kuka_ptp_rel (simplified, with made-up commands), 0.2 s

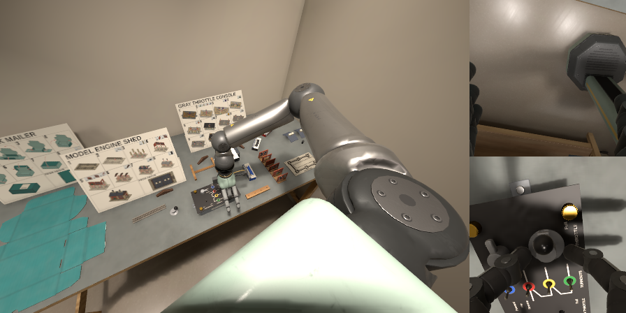R joints 87 43 -117 109 -64 -11 -10, 448 -226 64, 0 -1 -100, -96 27 -1, 30, tips 0 -25 145, 23 99 132, 0 23 146, -23 101 130. L joints 12 146 -26 128 -48 37 -146, 318 484 384, 0 0 -100, 0 -100 0, 126, tips 0 76 145, 23 -74 147, 0 -74 147, -23 -74 147. Torso joints 867. Base. Head -34 49. Camera 118 -43 741, 54 -37 -75, -57 -82 0

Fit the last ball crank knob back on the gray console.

R: GRIP(30.4)
R: SET_index({index_x 0.0, index_y 1.8, index_z -1.1})
